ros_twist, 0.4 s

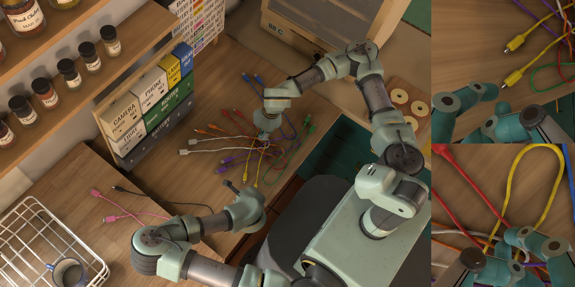R 450 -227 30, 10 3 -100, -96 -24 -10, 16, tips 0 28 101, 9 5 147, -8 5 147. L 333 -11 53, 25 -49 -83, 38 -74 56, 21, tips 0 -28 100, 11 -7 147, -12 -7 146. Base. Camera 148 435 1333, 27 -36 -89, -77 -64 2

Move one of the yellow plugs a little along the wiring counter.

right_twist: {linear: {x: 0.000, y: 0.001, z: 0.000}, angular: {x: 0.00, y: 0.00, z: 0.00}}
right_gripper: {position: 0.016}
right_thumb: {thumb_x: 0.000, thumb_y: 0.000, thumb_z: -0.004}
right_index: {index_x: 0.000, index_y: 0.000, index_z: 0.000}
right_middle: {middle_x: 0.000, middle_y: 0.000, middle_z: 0.000}
left_twist: {linear: {x: -0.003, y: -0.001, z: 0.000}, angular: {x: 0.00, y: -0.01, z: -0.01}}
left_gripper: {position: 0.021}
left_thumb: {thumb_x: 0.000, thumb_y: 0.001, thumb_z: 0.002}
left_index: {index_x: 0.000, index_y: 0.000, index_z: 0.000}
left_middle: {middle_x: 0.000, middle_y: 0.000, middle_z: 0.000}
cmd_vel: {linear: {x: 0.000, y: 0.000}, angular: {z: 0.000}}
